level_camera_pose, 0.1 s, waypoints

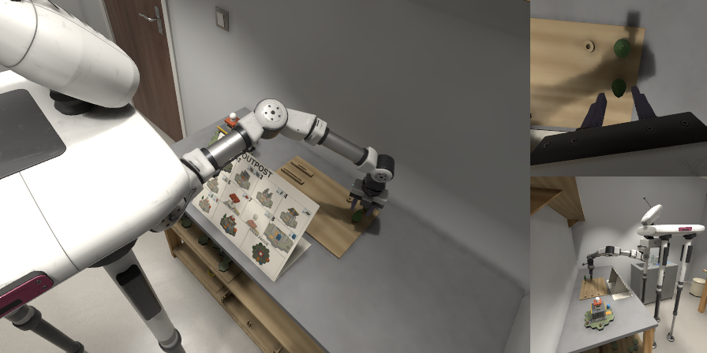R 398 836 630, 4 100 7, 90 -1 -44, 45. Base. Camera 931, 6 74 67, 100 -7 0
R599709407504600507590499456045 B500500500

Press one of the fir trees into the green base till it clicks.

R600718408504600507590499456045
